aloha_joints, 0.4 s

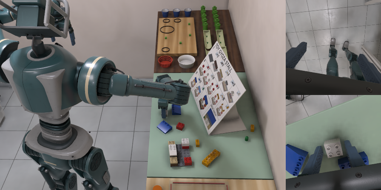R joints 53 56 -86 89 -112 63 -64, 422 -331 18, 0 -1 -100, 98 21 0, 47. L joints 101 51 -89 109 100 -97 59, 428 213 353, 0 0 -100, 0 -100 0, 110. Torso joints 507. Base. Camera -784 -781 1257, 69 32 -65, 38 -92 -6
[1.759, 0.890, -1.550, 1.902, 1.740, -1.689, 1.024, 1.00, 0.921, 0.981, -1.503, 1.556, -1.955, 1.103, -1.121, 0.43, 0.507, 0.000, 0.000, 0.000]

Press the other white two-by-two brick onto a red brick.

[1.759, 0.889, -1.550, 1.902, 1.740, -1.689, 1.023, 1.00, 0.919, 0.977, -1.504, 1.553, -1.957, 1.102, -1.120, 0.43, 0.507, 0.000, 0.000, 0.000]
